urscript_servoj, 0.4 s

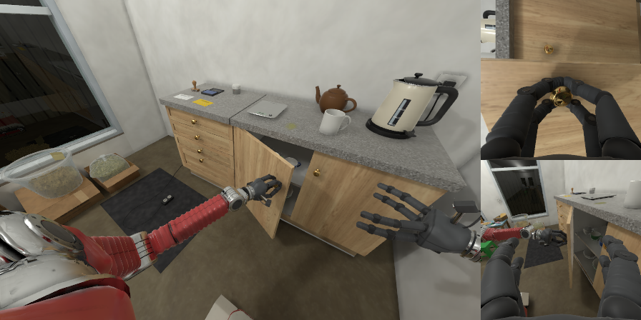R joints 33 33 -12 105 102 -65 39, 563 -121 815, 26 95 -19, 96 -28 -7, 126, tips 18 -74 147, 18 74 147, -18 74 147, -18 -74 147. L joints 21 26 -23 97 34 -17 -5, 663 167 636, 88 -42 -23, -23 5 -97, 0, tips 19 9 144, 18 -1 145, -18 -3 145, -18 6 147. Torso joints 248. Camera 161 45 1178, 65 41 -64, 53 -85 0
servoj([0.5688, 0.5712, -0.2017, 1.8354, 1.7716, -1.1283, 0.6872]) # right
rq_move(0) # right
set_thumb([0.018, -0.074, 0.147]) # right
set_index([0.018, 0.074, 0.147]) # right
set_middle([-0.018, 0.074, 0.147]) # right
set_ring([-0.018, -0.074, 0.147]) # right
servoj([0.3599, 0.4497, -0.4014, 1.6847, 0.5969, -0.2958, -0.0787]) # left
rq_move(255) # left
set_thumb([0.019, 0.009, 0.144]) # left
set_index([0.018, -0.001, 0.145]) # left
set_middle([-0.018, -0.003, 0.145]) # left
set_ring([-0.018, 0.006, 0.147]) # left
set_torso([0.248])

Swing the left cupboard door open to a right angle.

servoj([0.3581, 0.4697, -0.4096, 1.6910, 0.6128, -0.2796, -0.0794]) # left
rq_move(230) # left
set_thumb([0.019, 0.026, 0.146]) # left
set_index([0.018, -0.021, 0.146]) # left
set_middle([-0.018, -0.021, 0.146]) # left
set_ring([-0.018, 0.021, 0.146]) # left
